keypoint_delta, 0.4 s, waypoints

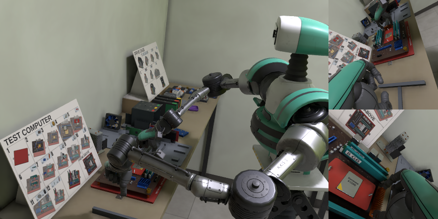R -14 688 1274, 4 99 14, -94 -1 34, 28, tips 14 17 124, 16 77 126, 6 44 63, -10 41 58, -20 38 54. L -68 597 865, 0 100 0, 15 0 -99, 8, tips 18 -30 107, 18 -64 108, 7 -44 74, -10 -41 66, -22 -39 60. Base. Camera 1565, 3 35 94, 100 -10 0

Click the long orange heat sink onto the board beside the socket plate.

R500514500487499507515500496t504532491i503468491m500500501r500500499l501501500 L499501500500499505501499496t501500499i500500500m500500500l500499500
